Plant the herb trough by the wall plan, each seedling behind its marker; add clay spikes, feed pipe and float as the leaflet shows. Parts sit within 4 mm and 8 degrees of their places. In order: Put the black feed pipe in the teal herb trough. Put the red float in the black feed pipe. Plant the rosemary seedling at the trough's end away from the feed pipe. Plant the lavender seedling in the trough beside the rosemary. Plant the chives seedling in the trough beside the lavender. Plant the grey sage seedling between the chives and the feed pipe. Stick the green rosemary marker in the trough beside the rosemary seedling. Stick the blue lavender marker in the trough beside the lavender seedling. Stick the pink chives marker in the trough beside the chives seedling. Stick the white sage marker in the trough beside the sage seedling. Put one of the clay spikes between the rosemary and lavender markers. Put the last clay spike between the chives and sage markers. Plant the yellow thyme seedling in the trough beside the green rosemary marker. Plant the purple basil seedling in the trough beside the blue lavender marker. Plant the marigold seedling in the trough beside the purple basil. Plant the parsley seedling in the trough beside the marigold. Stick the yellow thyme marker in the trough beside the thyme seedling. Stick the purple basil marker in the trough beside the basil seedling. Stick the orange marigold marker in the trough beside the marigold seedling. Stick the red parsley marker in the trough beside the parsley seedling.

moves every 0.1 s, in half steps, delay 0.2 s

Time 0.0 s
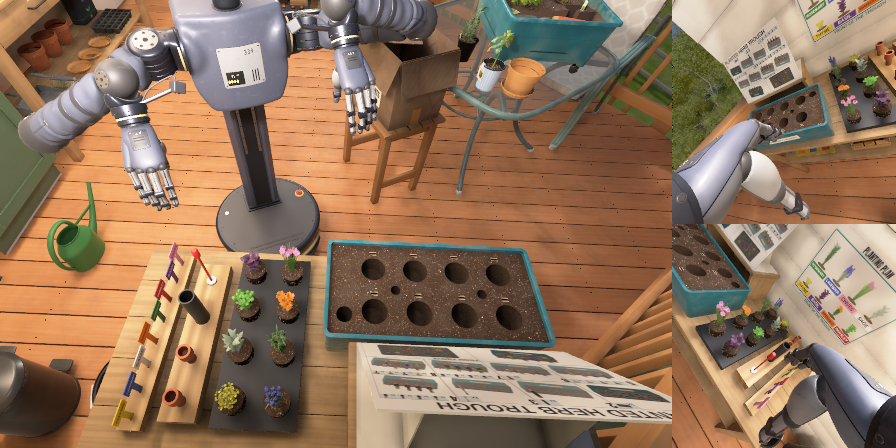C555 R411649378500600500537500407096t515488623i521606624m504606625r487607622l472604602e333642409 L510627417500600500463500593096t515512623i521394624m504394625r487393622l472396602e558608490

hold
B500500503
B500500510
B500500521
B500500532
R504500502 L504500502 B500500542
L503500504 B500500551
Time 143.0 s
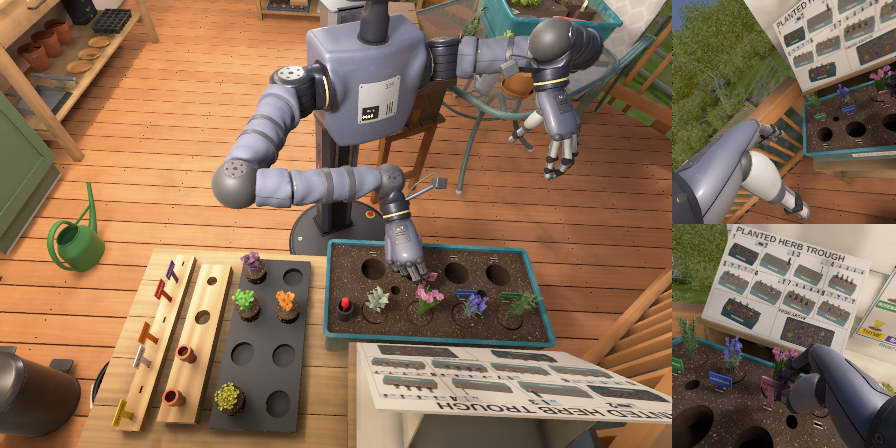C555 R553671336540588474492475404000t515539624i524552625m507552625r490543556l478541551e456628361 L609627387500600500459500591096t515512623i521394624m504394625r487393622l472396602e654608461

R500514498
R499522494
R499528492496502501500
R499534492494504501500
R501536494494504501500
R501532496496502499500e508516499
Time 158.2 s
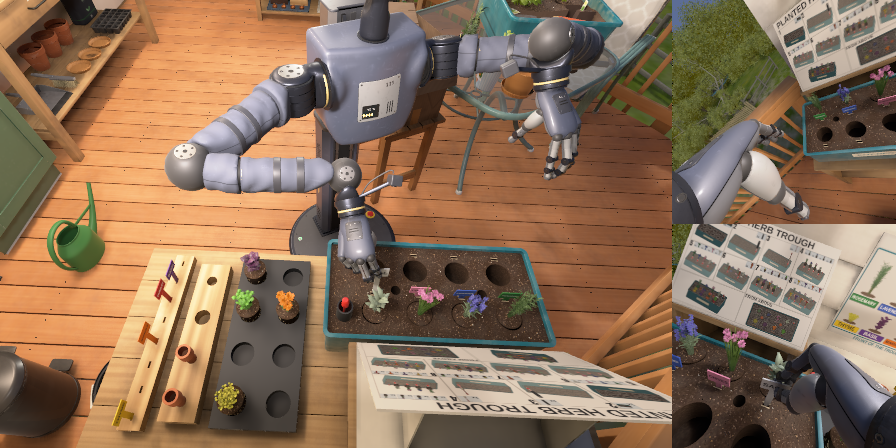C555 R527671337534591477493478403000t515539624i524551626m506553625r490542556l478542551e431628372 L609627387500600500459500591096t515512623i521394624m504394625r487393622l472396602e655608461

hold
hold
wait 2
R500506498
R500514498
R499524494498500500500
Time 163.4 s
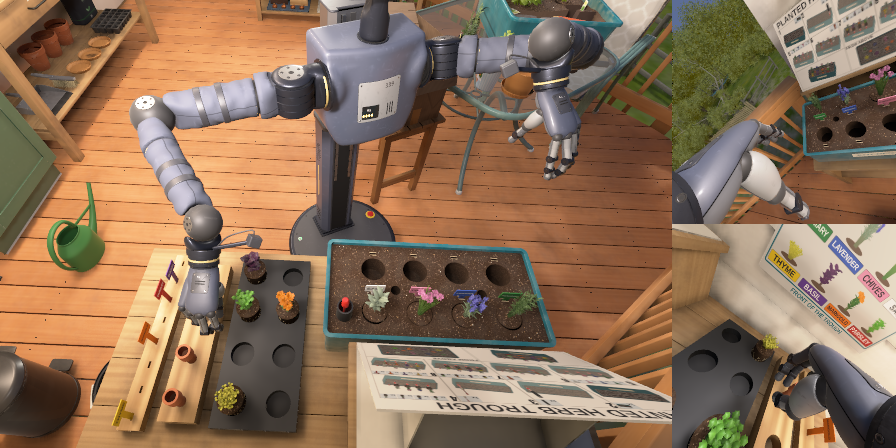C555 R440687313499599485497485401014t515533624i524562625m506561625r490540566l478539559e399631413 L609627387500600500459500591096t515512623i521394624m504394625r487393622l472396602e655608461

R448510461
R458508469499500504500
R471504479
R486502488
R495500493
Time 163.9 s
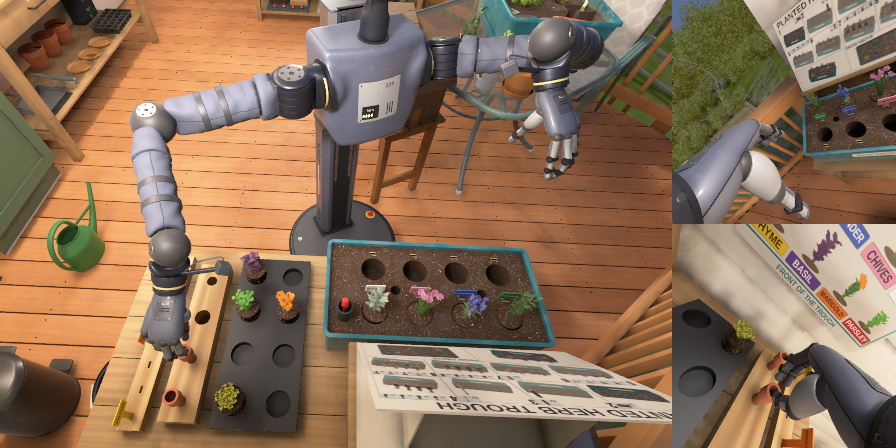C555 R424690302492599488498488401014t515533624i524562625m506561625r490540566l478539559e401631407 L609627386500600500459500591096t515512623i521394624m504394625r487393622l472396602e655608461

R498500498
hold
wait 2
R498500502
Rt500495500i500505500m500505500
R500506500t500486500i500513500m500514500
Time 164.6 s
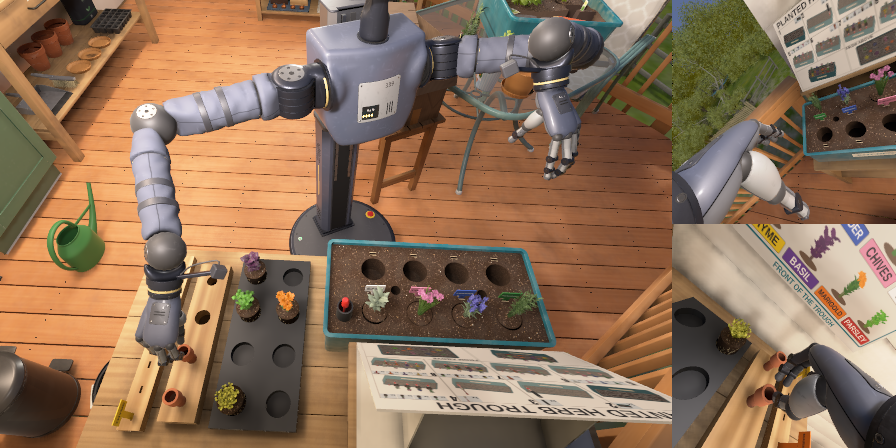C555 R423690301492599488498487401014t515533624i524562625m506561625r490540566l478539559e402631406 L609627387500600500459500591096t515512623i521394624m504394625r487393622l472396602e655608461

R500516500502502500500t500486500i500513500m500514500
R500530502
R498538502
R498538500
R500532500
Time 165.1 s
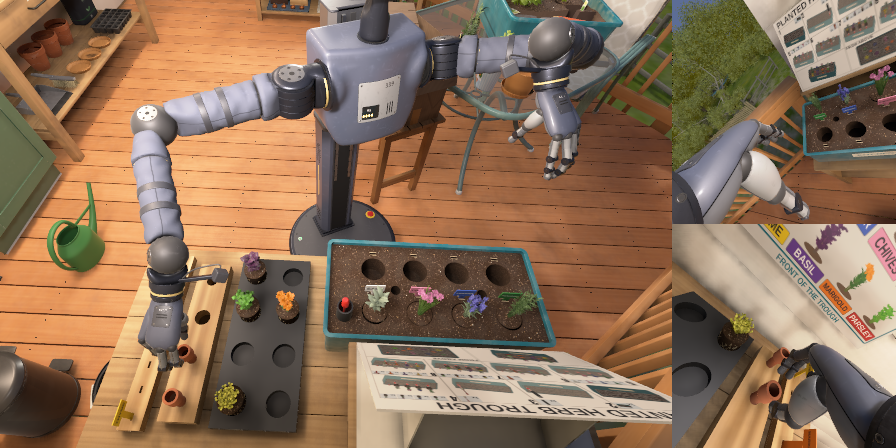C555 R422695301491599489497488401041t515519624i524575625m506575625r490540566l478539559e402631405 L609627387500600500459500591096t515512623i521394624m504394625r487393622l472396602e655608461

R502522500
R500514500
R500506500
hold
hold
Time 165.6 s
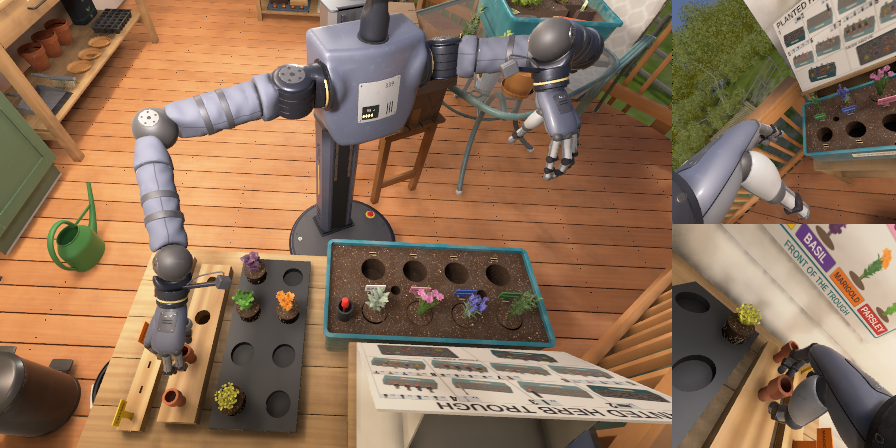C555 R422702301492599489497488401043t515518624i524575625m506576625r490540566l478539559e403632403 L609627387500600500459500591096t515512623i521394624m504394625r487393622l472396602e655608461

Rt500505500i500496500m500496500
hold
Rt500505500i500495500m500496500
Rt500504500i500496500m500496500
Rt500503500i500496500m500496500
Rt500503500i500496500m500496500
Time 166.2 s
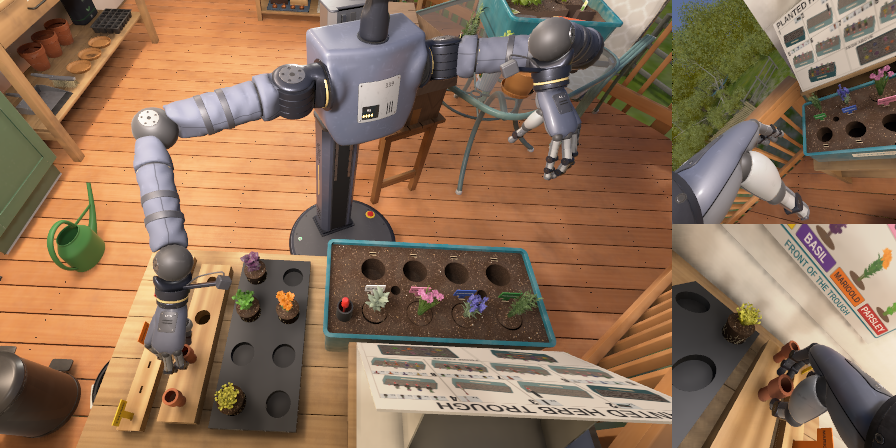C555 R422702301492599489497488401033t515523624i524571625m506572625r490540566l478539559e403632403 L609627387500600500459500591096t515512623i521394624m504394625r487393622l472396602e655608461

Rt500503500i500496500m500496500
Rt500499500i499500500m500496500
Ri500501500m500499500
Rt501506499i499497499
Rt501512498i500494499m500498499r500500497l501501498
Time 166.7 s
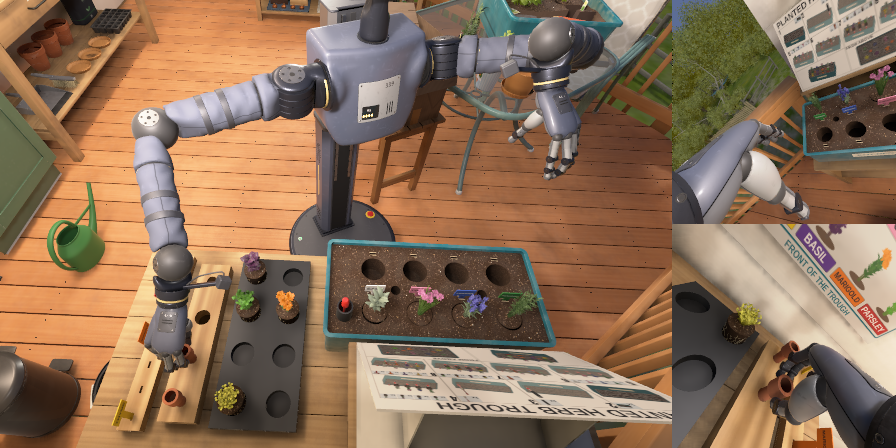C555 R422702301492599489497488401028t515524624i524567625m506567625r490540566l478539559e403632403 L609627387500600500459500591096t515512623i521394624m504394625r487393622l472396602e655608461

Rt501509498i500496499m500498499
Rt500508498i499495499m500496499r500500497l501501497
Rt500509498i499494499r500500497
Rr500500497l500500498
Rr500500497l500500498
Rt501510498r500500497l500500498
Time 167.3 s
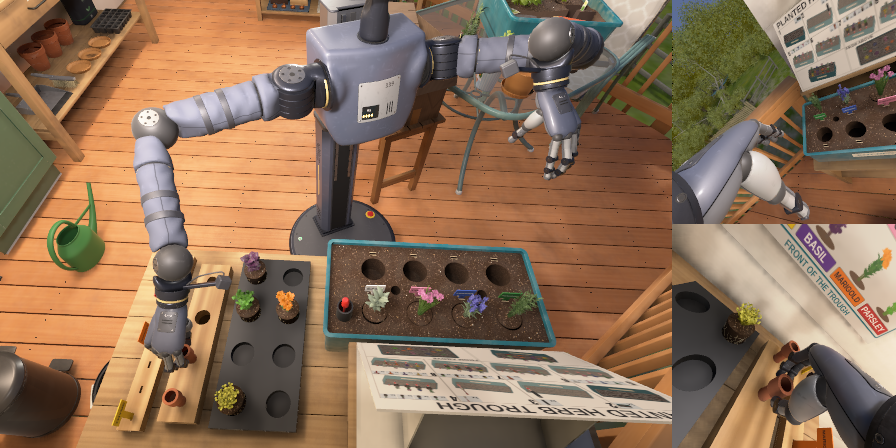C555 R422702301492599489497488401026t515526624i524567625m506567625r490540563l479540557e403632403 L609627387500600500459500591096t515512623i521394624m504394625r487393622l472396602e655608461

R500494500
R500484500r500501497l500501498
R500468500
R500452502
R502438502i499494498m500495498r499501499l500501498
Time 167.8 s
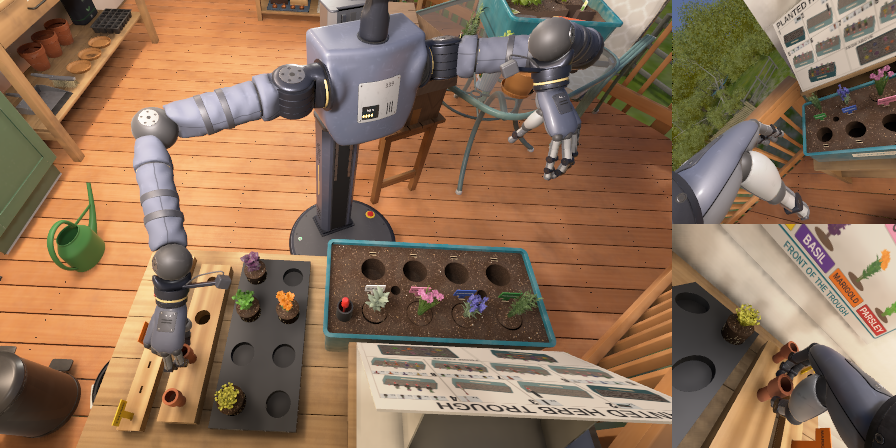C555 R422701301491599489497488401026t515526624i524567626m506567625r490540559l479540554e403632404 L609627386500600500459500591096t515512623i521394624m504394625r487393622l472396602e655608461

R504424501t502512497i499493498
R506414503t502513497i499492498m500494498r500501499
R513406508t502514497r500502499
R522412516
R531424521
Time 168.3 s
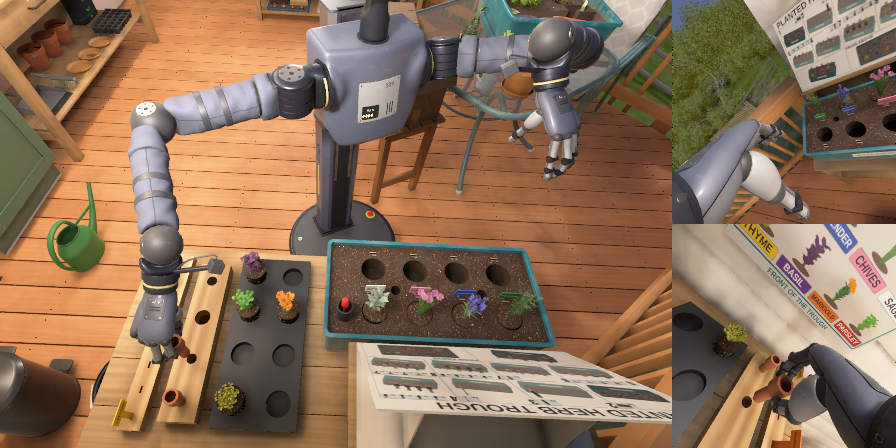C555 R423682301492599488497488401025t515526624i524566625m506566625r490542556l478542551e401631407 L609627386500600500459500591096t515512623i521394624m504394625r487393622l472396602e655608461

R540438527
R551454533e498504502
R562472541e498506500
R575488547e500502498
R585496552e503498494
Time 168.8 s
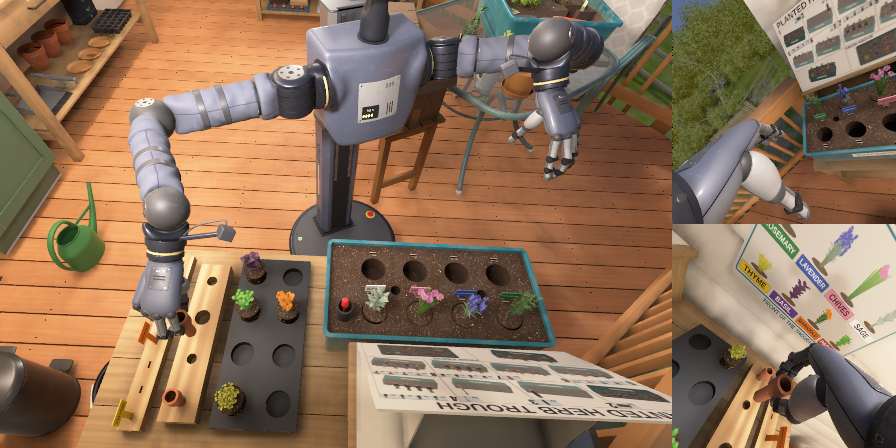C555 R432663308491599488497488401025t515526624i524567625m506566625r490543556l478542551e401630409 L609627387500600500459500591096t515512623i521394624m504394625r487393622l472396602e655608461

R593498554e507498485
R595500552
R598500548
R598500546
R598500542e533488445
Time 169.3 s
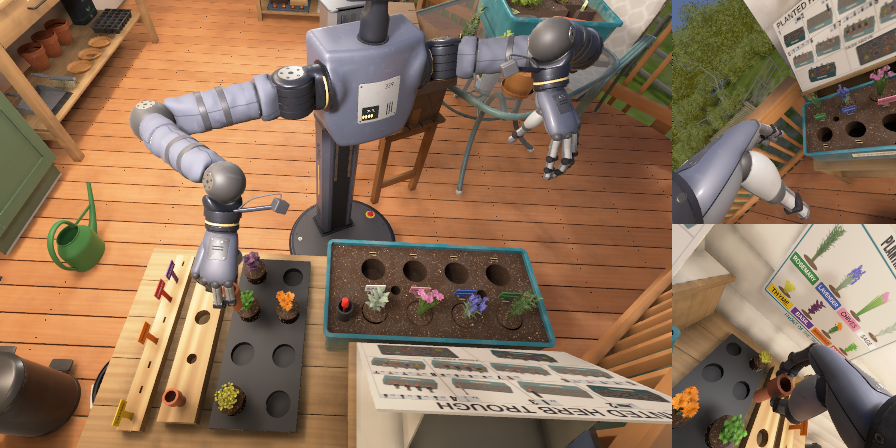C555 R456662322491599488497488401025t515526624i524567625m506566625r490543556l478542551e402630406 L609627387500600500459500591096t515512623i521394624m504394625r487393622l472396602e654608461

R601500541e541482434 Le502498502
R603500537e553482425
R604498533e563484421
R605500529e572484420
R605500525e582482422
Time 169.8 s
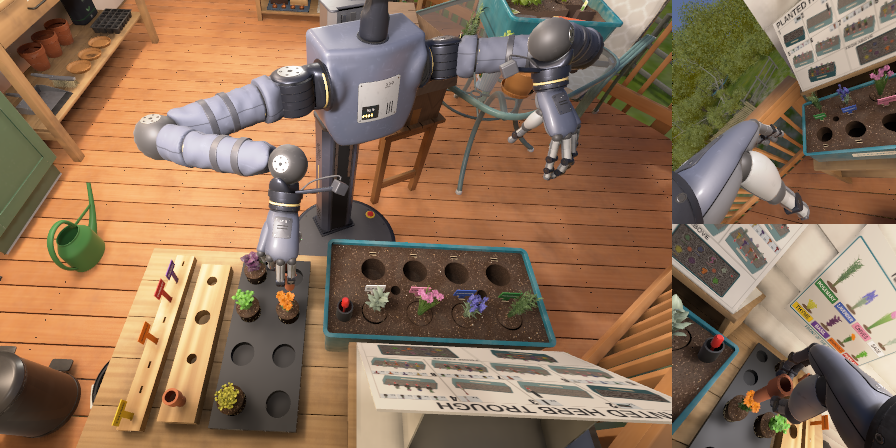C555 R483662333491599488497488401025t515526624i524567625m506566625r490543556l478542551e412627390 L609627387500600500459500591096t515512623i521394624m504394625r487393622l472396602e655608461

R606500523e593480426
R606500521
R607500517
R610500512
R610500510e610482461
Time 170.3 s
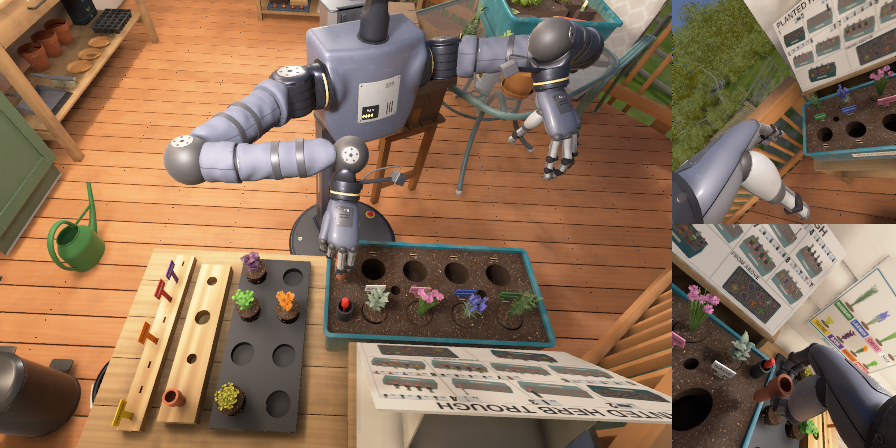C555 R512662340491599488497488401025t515526624i524567625m506566625r490543556l478542551e436622369 L609627387500600500459500591096t515512623i521394624m504394625r487393622l472396602e655608461

R609498505e607464475
R605498501e606472483
R606498499t500513497e605488489
R608500495e606492497
R607500491
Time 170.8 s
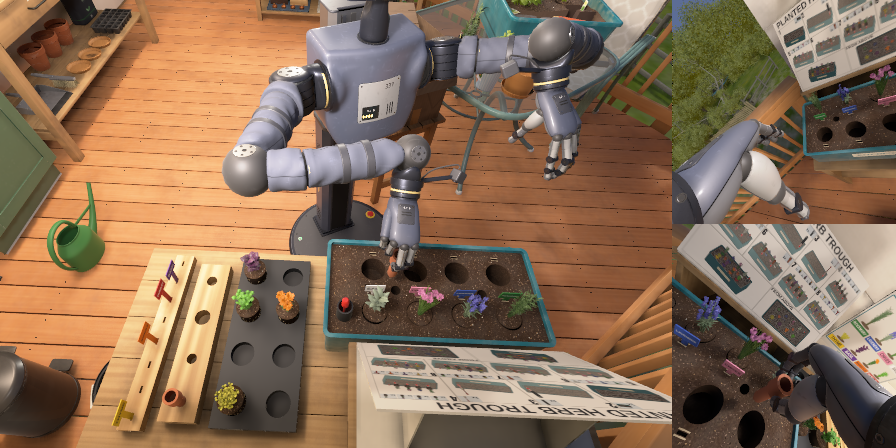C555 R542662342491599489497488401025t515526624i524567625m506566625r490543556l478542551e467617360 L609627387500600500459500591096t515512623i521394624m504394625r487393622l472396602e655608461

R607498487
R606498485
R606500483
R600502482
R590508482e586506532
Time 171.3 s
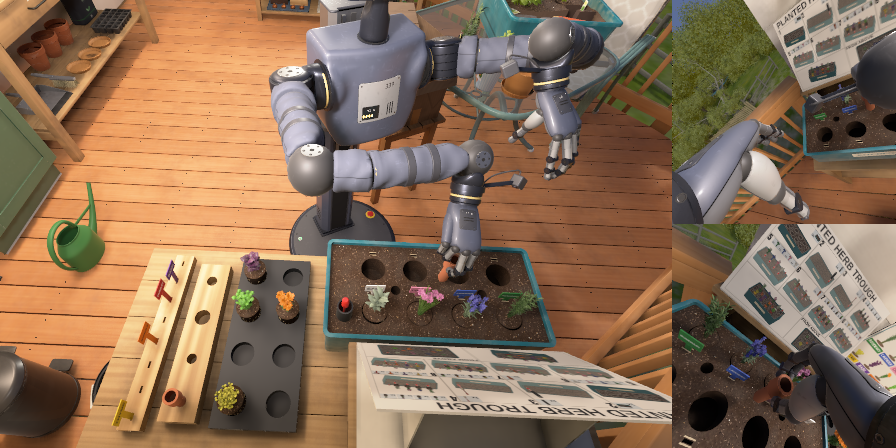C555 R571662339491599489497489401025t515526624i524566625m506566625r490543556l478542551e496617361 L609627386500600500459500591096t515512623i521394624m504394625r487393622l472396602e655608461

R571518485e568510529
R551526488498498498500e547524520
R530528493
R511524496
R500516498t502514496
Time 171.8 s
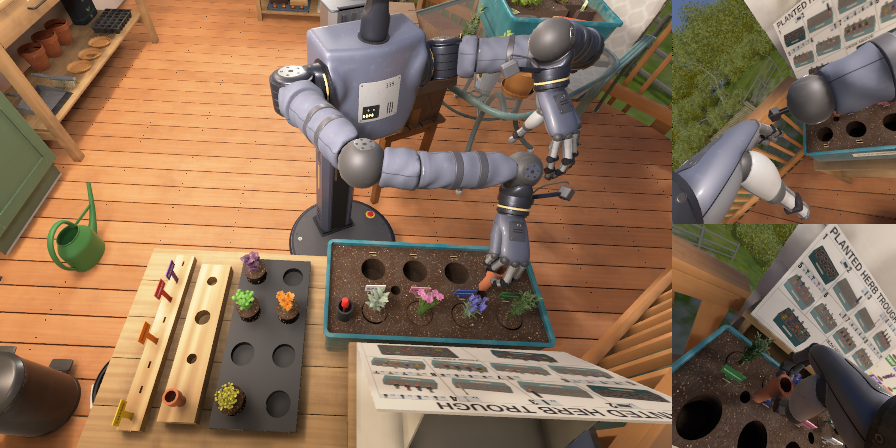C555 R593665336491599489497489401025t515526624i524566625m506566625r490543556l478542551e517620369 L610627387500600500459500591096t515512623i521394624m504394625r487393622l472396602e655608461

hold
hold
R500500500
hold
hold
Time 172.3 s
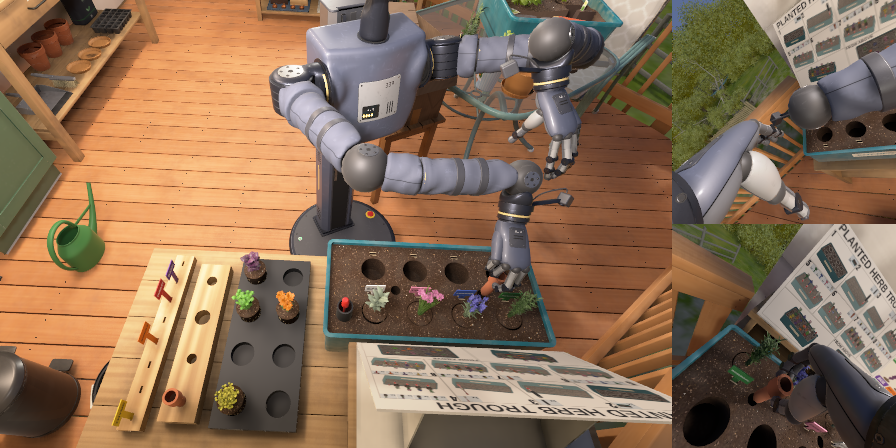C555 R595669335492599489497488401025t515526624i524566625m506566625r490543556l478542551e518623369 L609627387500600500459500591096t515512623i521394624m504394625r487393622l472396602e655608461

hold
hold
hold
R498498502
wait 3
R496506499
R494512499498500500500
R496520499
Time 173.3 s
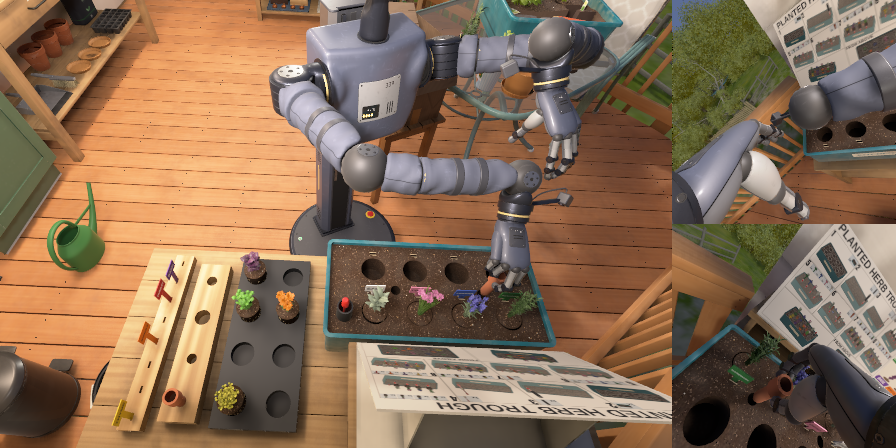C555 R595669335492599489497488401025t515526624i524566625m506566625r490543556l478542551e518623369 L609627387500600500459500591096t515512623i521394624m504394625r487393622l472396602e655608461

R498526500
R500536502
R500542502
R500544500e500542500 Le500502500
R500540500
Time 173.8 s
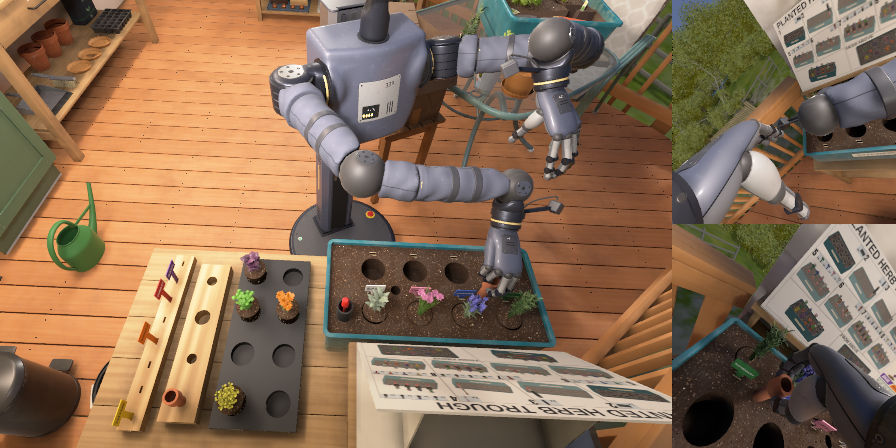C555 R594677335492599488497488401025t515526624i524566625m506566625r490543556l478542551e517626369 L609627387500600500459500591096t515512623i521394624m504394625r487393622l472396602e655608461

R500530500
R500516500
R498508500
hold
hold
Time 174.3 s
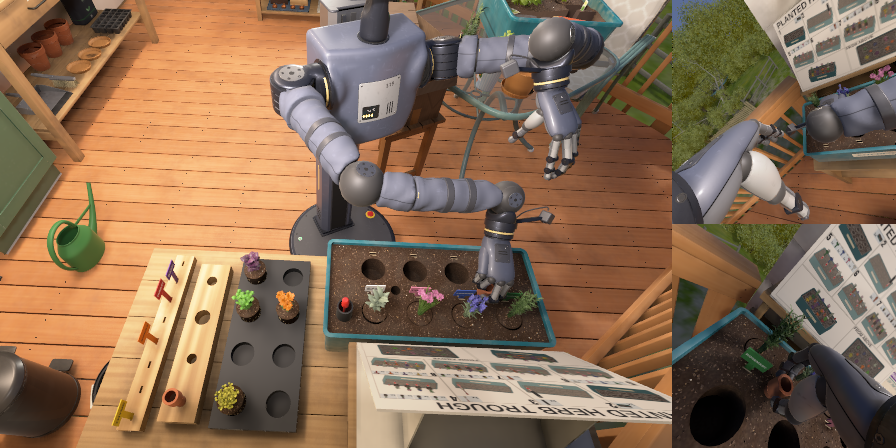C555 R594685335492599488497488401025t515526624i524566625m506566625r490543556l478542551e518634369 L609627387500600500459500591096t515512623i521394624m504394625r487393622l472396602e655608461

Rt501510498i499494499m500496499
Rt500503499i500498499m500499499
Rt500499500i500501500m500501500
Rt500498500i500502500m500502500
Rt500497500i500503500m500503500
Rt500496500i500504500m500505500
hold
Rt500499500i500503500m500503500r500498504l500498504
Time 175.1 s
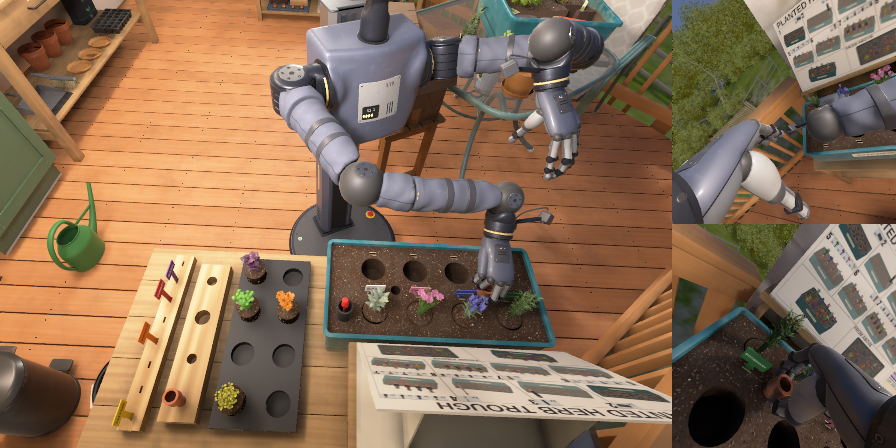C555 R594685335492599488497487401031t515523624i524569625m506569625r490543556l478542551e518634369 L609627387500600500459500591096t515512623i521394624m504394625r487393622l472396602e655608461

R502498502l500499503
R502488502r500498507l501498506
R500472500r500500504
R500450500i499500500r500500504l500500503
R498430500r500500502l500500502
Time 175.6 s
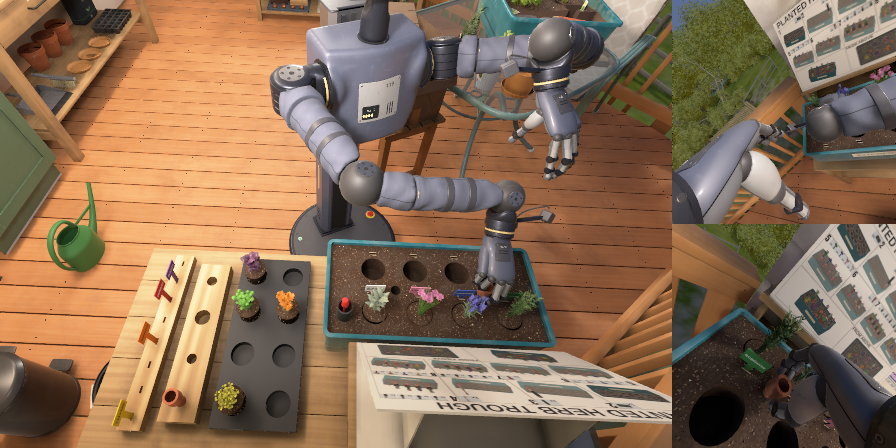C555 R594683335492599488497487401036t515521624i524573625m506572625r490541561l478540556e518634369 L609627386500600500459500591096t515512623i521394624m504394625r487393622l472396602e655608461

R494410501r500500502l500500502
R488400500r500500502e488444498
R476404498e479444495
R462418496r500499501e467458489
R442440493e446468481
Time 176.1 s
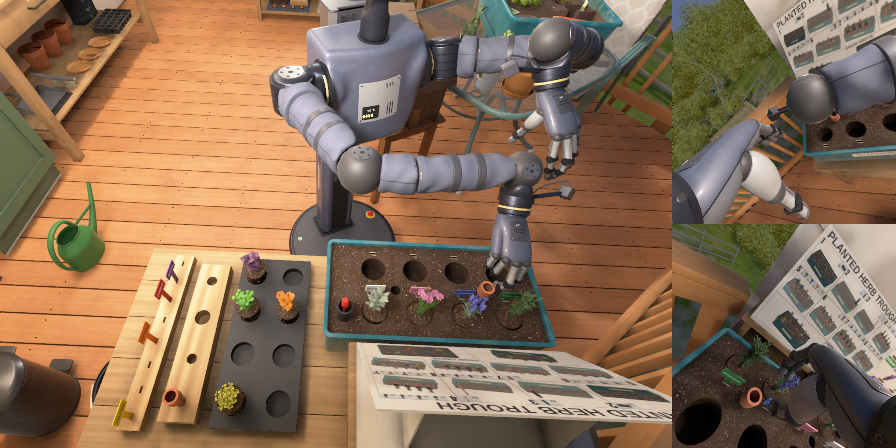C555 R592661335492599487497487401036t515521624i523573625m506573625r490541565l478540559e516623368 L609627387500600500459500591096t515512623i521394624m504394625r487393622l472396602e655608461

R427462490
R412484490
R405502489
R395514487
R389516484e391510482
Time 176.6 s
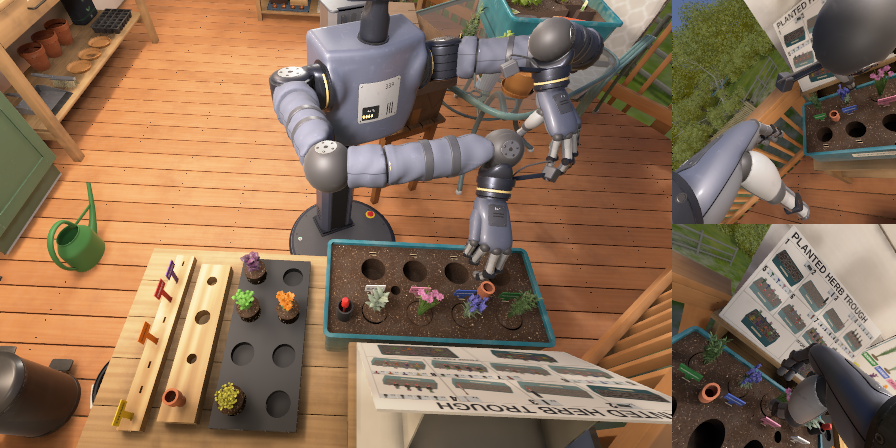C555 R574650333492599487497487401036t515521624i523573625m506573625r490540566l478540559e500616363 L609627387500600500459500591096t515512623i521394624m504394625r487393622l472396602e655608461

R387518482e392510491
R387518482e389510500
R390518480
R390516476
R391516474
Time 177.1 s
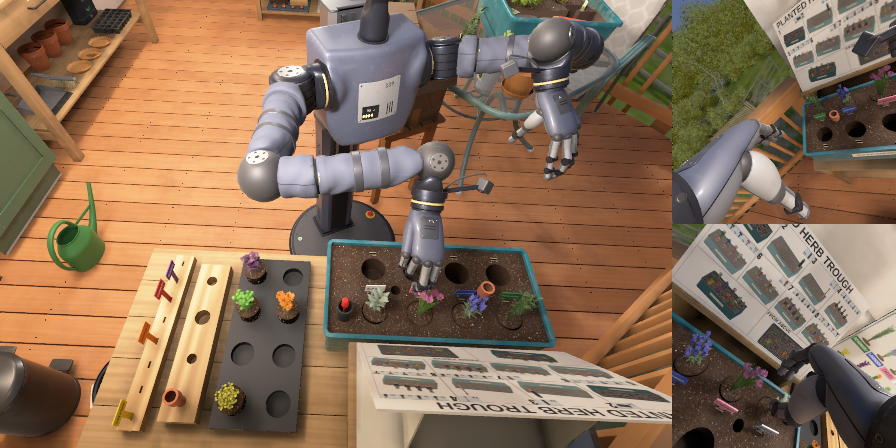C555 R546654328492599487497487401036t515521624i523573625m506573625r490540566l478540559e470619359 L609627387500600500459500591096t515512623i521394624m504394625r487393622l472396602e655608461

R391518472
R389518470e403510539
R390516468
R392516468
R394516467
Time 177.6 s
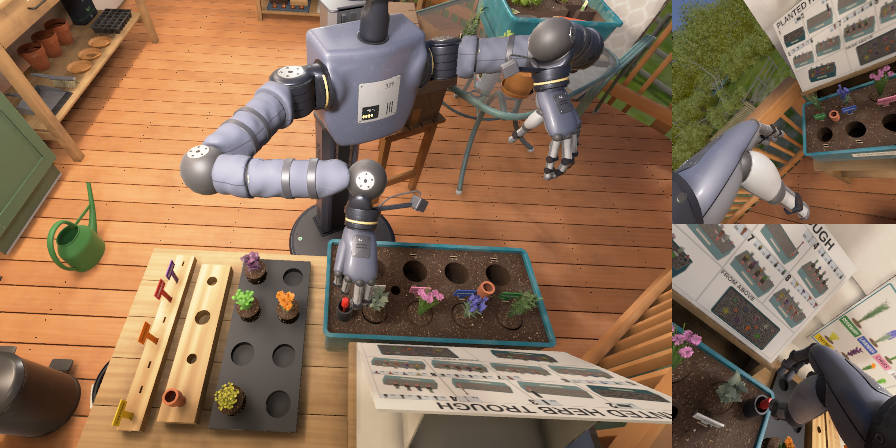C555 R513659320492599488497487401036t515521624i523573625m506573625r490540566l478540559e441624366 L609627386500600500459500591096t515512623i521394624m504394625r487393622l472396602e655608461

R395516463
R393518460
R393518458
R396516457
R398516455
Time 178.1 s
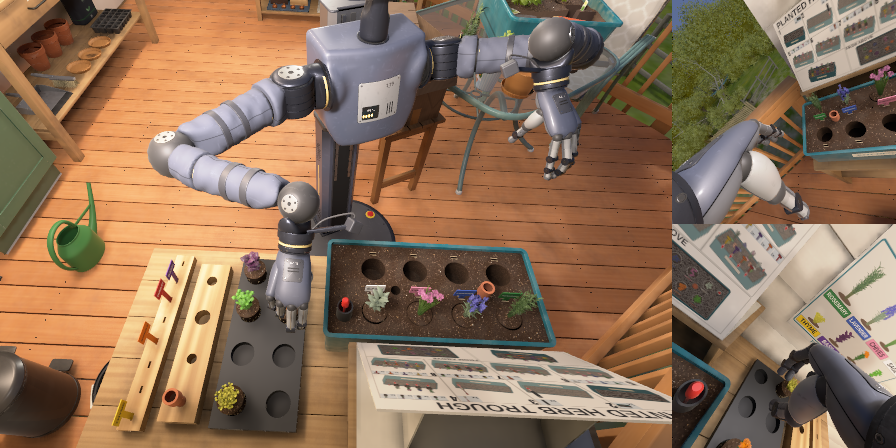C555 R484664310492599488497488401036t515521624i523573625m506573625r490540566l478540559e420629380 L609627387500600500459500591096t515512623i521394624m504394625r487393622l472396602e655608461

R398516453
R398518453
R399518451500500502500
R399516447
R401516445e500496502 Le500500500
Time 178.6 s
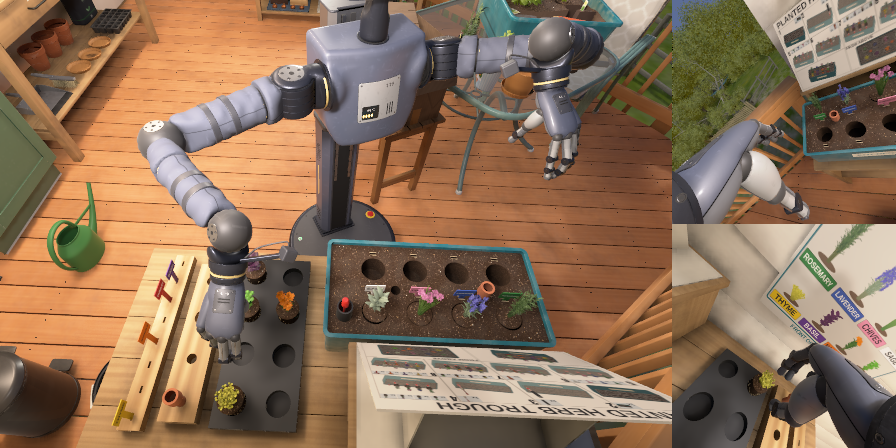C555 R455669297492599488497488401036t515521624i523573625m506573625r490540566l478540559e411631391 L609627387500600500459500591096t515512623i521394624m504394625r487393622l472396602e655608461

R403522446e505496495
R409528449
R424544457
R441556464
R463560476
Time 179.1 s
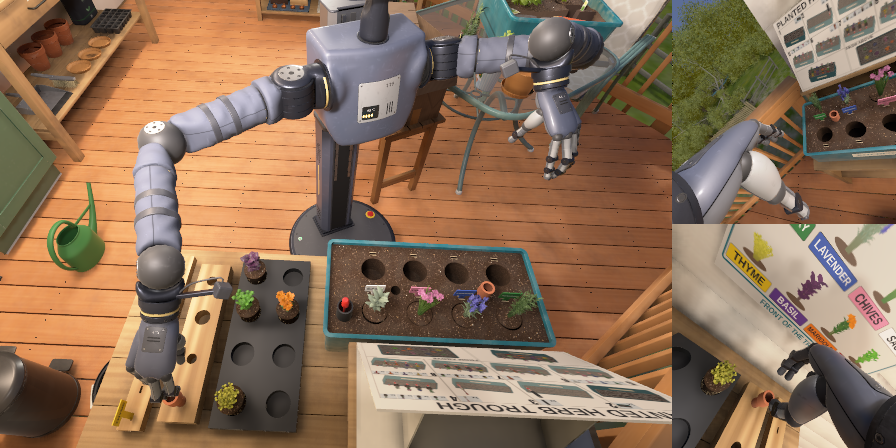C555 R429675283491599489498488401036t515521624i523573625m506573625r490540566l478540559e411631390 L609627387500600500459500591096t515512623i521394624m504394625r487393622l472396602e655608461

R484556487
R497542495500500500500
R500526500
R502512500
hold
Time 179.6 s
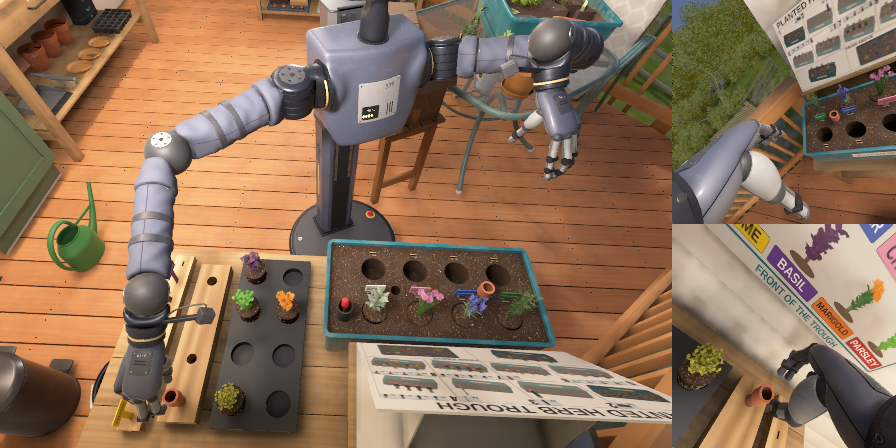C555 R422689278491599489498488401036t515521624i523573625m506573625r490540566l478540559e414634387 L609627386500600500459500591096t515512623i521394624m504394625r487393622l472396602e655608461

hold
hold
R498500502
hold
hold
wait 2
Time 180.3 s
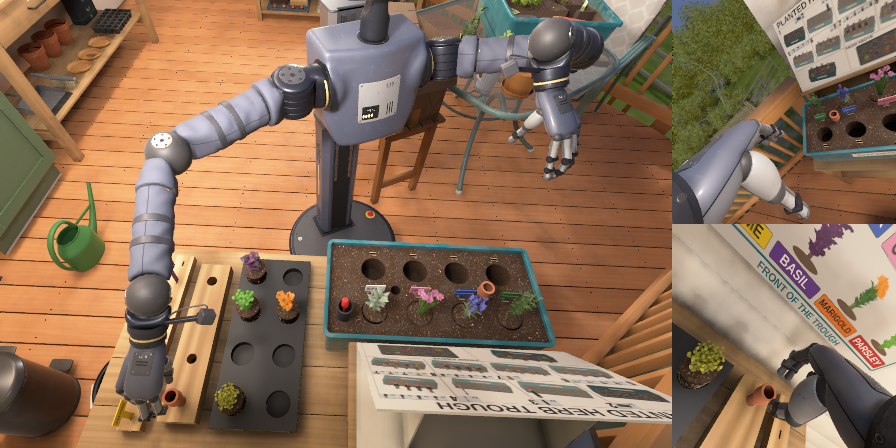C555 R422690279491599488498488401036t515521624i523573625m506573625r490540566l478540559e414634387 L609627387500600500459500591096t515512623i521394624m504394625r487393622l472396602e655608461

hold
R502500498
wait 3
R500512500t500497500i500503500m500503500
R500526500
R502540500t500497500
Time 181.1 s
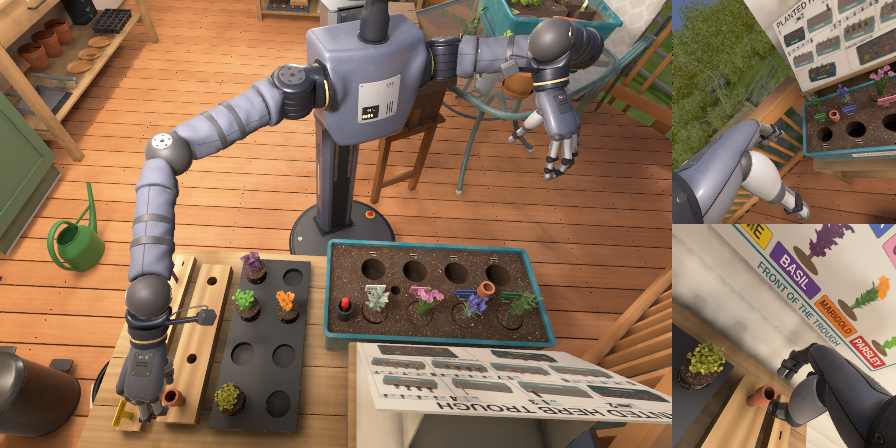C555 R422690278491599488498488401036t515521624i523573625m506573625r490540566l478540559e414634386 L609627387500600500459500591096t515512623i521394624m504394625r487393622l472396602e655608461

R502546500
R500540500
R500526500
R500512500
hold
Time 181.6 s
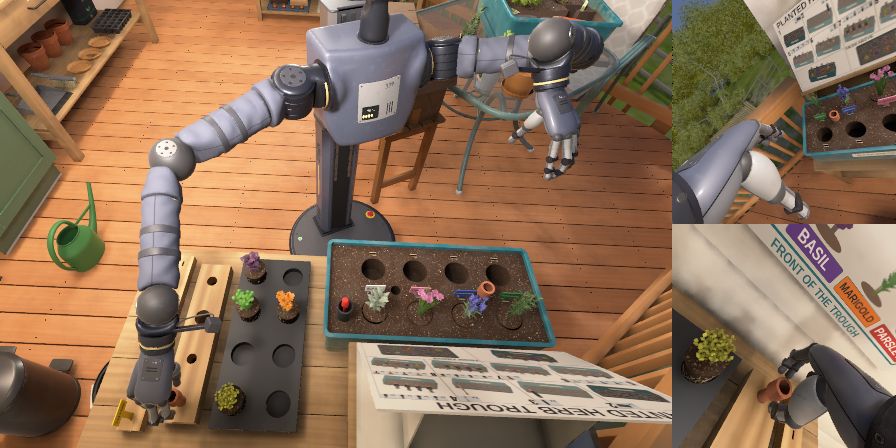C555 R422701278491599488498488401042t515518624i523576625m506575625r490540566l478540559e416637385 L609627386500600500459500591096t515512623i521394624m504394625r487393622l472396602e655608461

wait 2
Rt500505500i500495500m500495500
hold
Rt500505500i500495500m500495500
Rt500504500i500495500m500495500
Rt500503500i500495500m500495500
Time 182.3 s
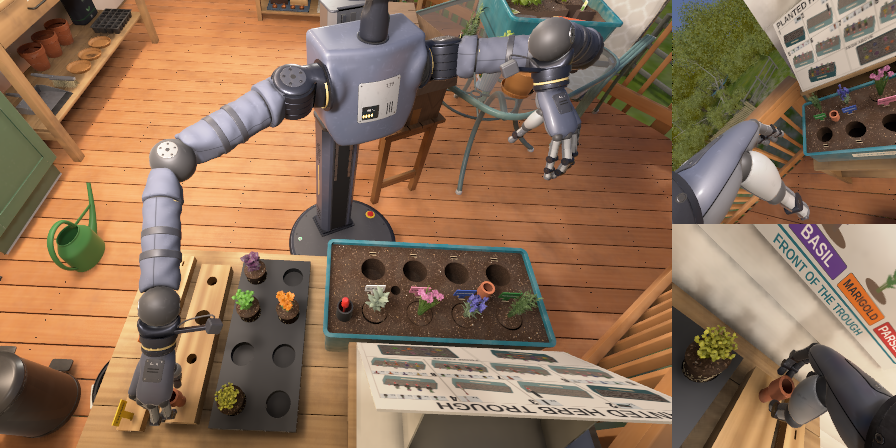C555 R422702278491599488498488401035t515521624i523572625m506572625r490540566l478540559e416637385 L609627387500600500459500591096t515512623i521394624m504394625r487393622l472396602e655608461

Rt500503500i500495500m500495500
Rt500499500i500495500m500501500
Rt500501500i500499500m500499500
Rt500506499i500498499m500497499
Rt501512497i500496498m500494498r500500497l501500498
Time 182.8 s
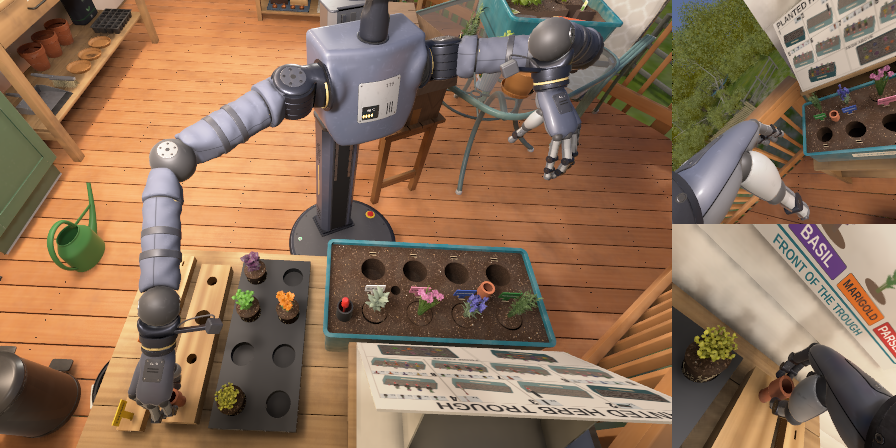C555 R422702278491599488498488401028t515524624i524566626m506567625r490540566l478540559e416637385 L609627387500600500459500591096t515512623i521394624m504394625r487393622l472396602e655608461

Rt501510498i500496499m500496499
Rt501510498i499496499m500495498r500500497l501500497
Rr500500497
Rr500500497l500500498
Rr500500497l500500498
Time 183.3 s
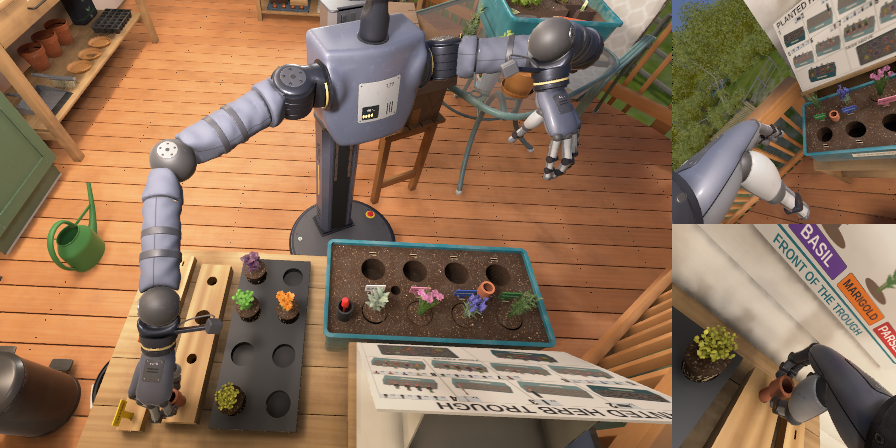C555 R422702278491599488498488401026t515525624i524565625m507566625r490540563l479540556e416637385 L609627387500600500459500591096t515512623i521394624m504394625r487393622l472396602e655608461

R500492500
R500480500r500501497l500501498
R500466500
R500452502
R502436502r500501498l500501498
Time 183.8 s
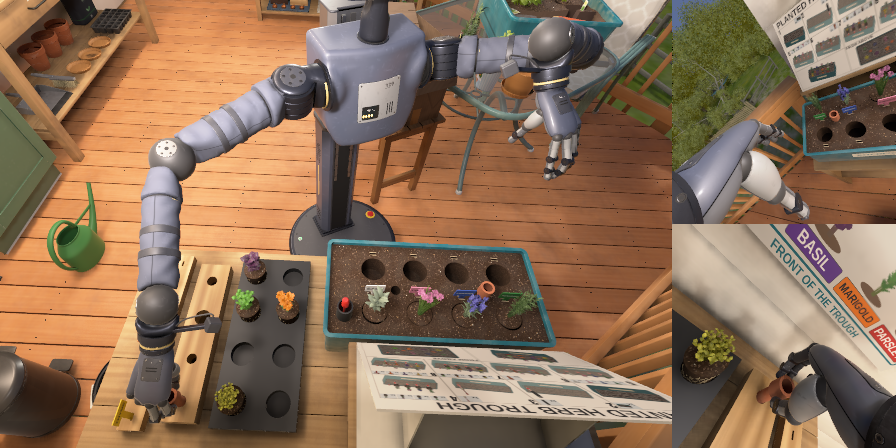C555 R422699278491599488498488401026t515525624i523565625m507566625r490540559l479540553e416637385 L609627386500600500459500591096t515512623i521394624m504394625r487393622l472396602e655608461

R504422503e491478509
R507414507t501511498i500495499e488474510
R514412516t501513497m499494498r499501499
R520420528t501514497i499494499
R526434539i499494498r499502499
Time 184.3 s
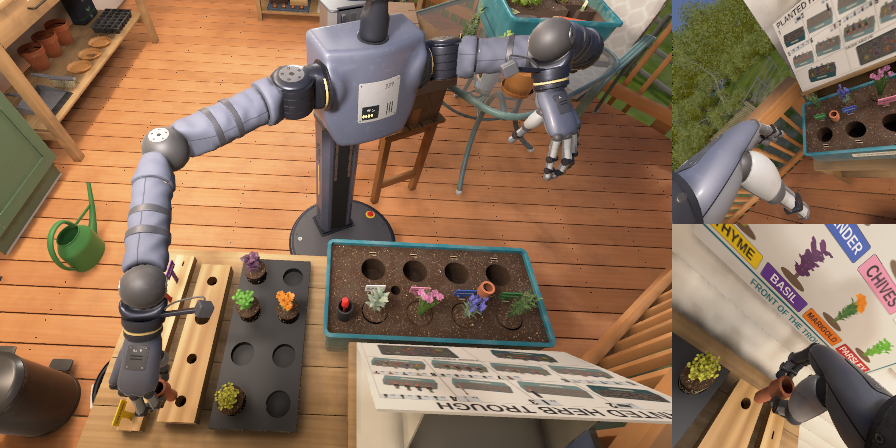C555 R423680279491599488498488401025t515525624i524565625m507566625r490542556l478542551e413632388 L609627386500600500459500591096t515512623i521394624m504394625r487393622l472396602e655608461

R536452550t501515497i499493498m500492498
R547468560r500501500
R555482572
R564486579
R572488581
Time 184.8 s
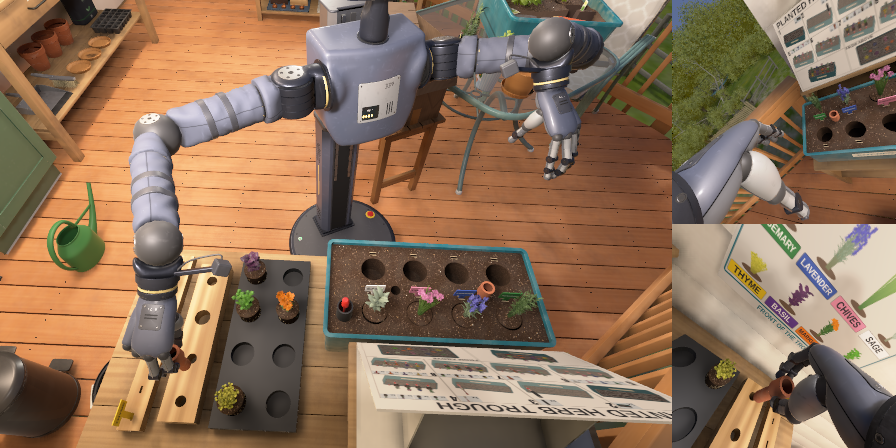C555 R433666293491599488497488401025t515526625i524565625m506566625r490543556l478542551e408630395 L609627386500600500459500591096t515512623i521394624m504394625r487393622l472396602e655608461

R578490580
R581490574
R586490571
R589490565
R594490560
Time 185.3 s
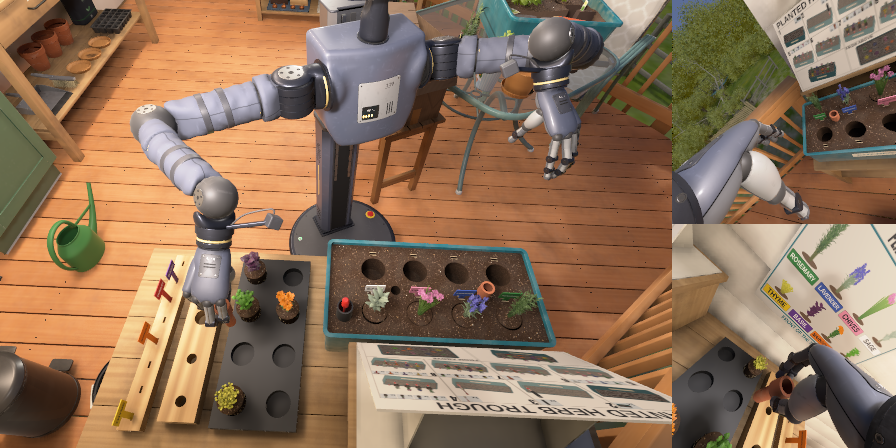C555 R453662314491599487497487401025t515526625i524565625m506566625r490543556l478542551e403630403 L609627387500600500459500591096t515512623i521394624m504394625r487393622l472396602e655608461

R597490554
R599488549e538490443
R602488543e549486433
R603488537e561480427
R604488531
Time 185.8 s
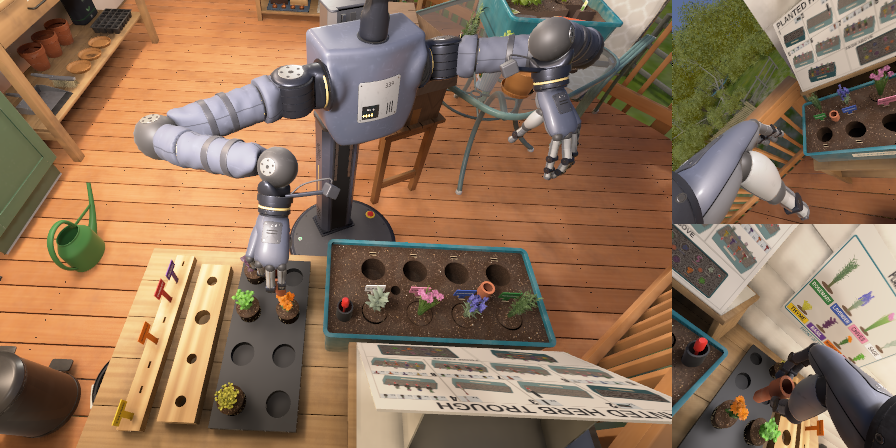C555 R479659329491599488497488401025t515526625i524565625m506566625r490543556l478542551e409629393 L609627387500600500459500591096t515512623i521394624m504394625r487393622l472396602e655608461

R605488525
R606488519
R607488513
R608488509
R609488505e607476453
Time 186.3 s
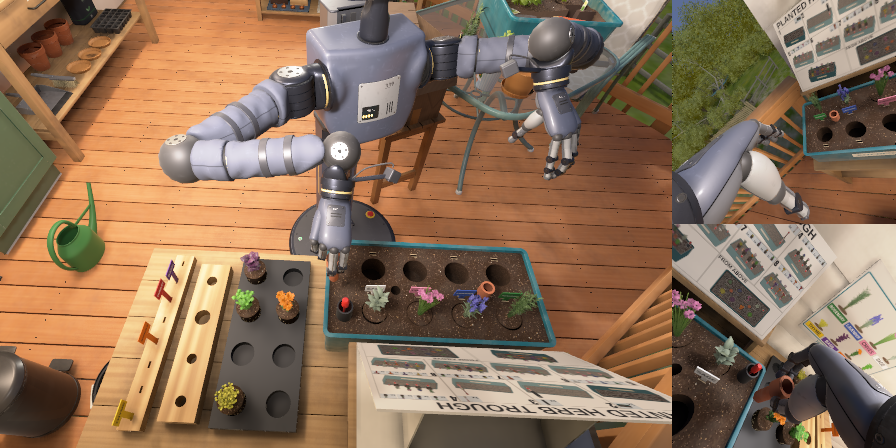C555 R508656336491599488497488401025t515526625i524565625m506566625r490543556l478542551e430624373 L609627386500600500459500591096t515512623i521394624m504394625r487393622l472396602e655608461

R605494501e601464466
R593502499e591470476
R575518498e574492484
R557540497t501513497i499494499m500493498e557514487
R537552498t501510497i499495499m500495498e536520492
